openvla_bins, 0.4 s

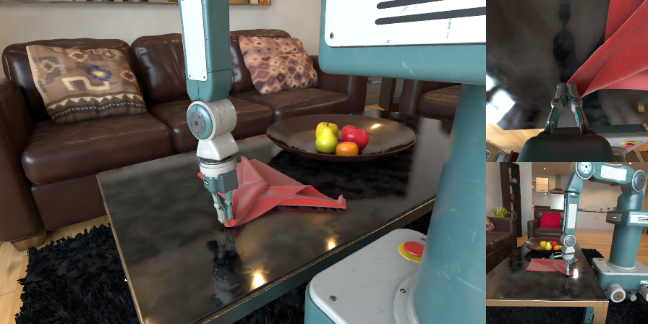R -36 109 582, 10 93 35, 85 -26 46, 2. Base. Camera 790, -5 -92 -38

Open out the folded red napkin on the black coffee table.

128 127 127 128 128 128 1 128 128 128
